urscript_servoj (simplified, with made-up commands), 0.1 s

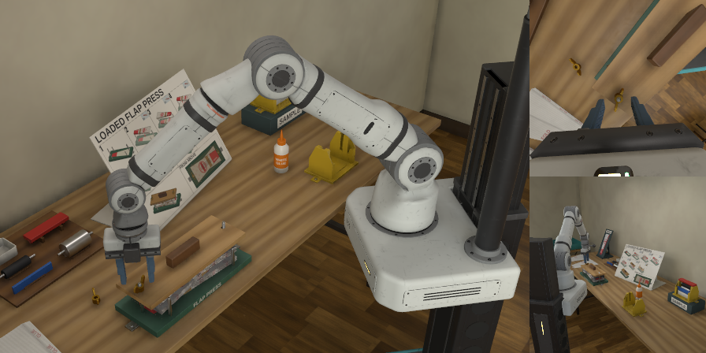R joints -7 46 87 0 47 100, 665 72 923, 0 0 -100, -100 5 0, 47. Torso joints 547. Base. Camera 587 1209 1943, -14 -81 -57, -99 17 0
servoj([-0.1188, 0.7965, 1.5196, -0.0006, 0.8278, 1.7423])
rq_move(146)
set_torso([0.547])
set_base([0.000, 0.000, 0.0000])

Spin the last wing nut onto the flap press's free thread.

servoj([-0.0846, 0.8149, 1.3907, -0.0120, 0.9377, 1.5021])
rq_move(166)
set_base([0.000, 0.000, -0.0001])
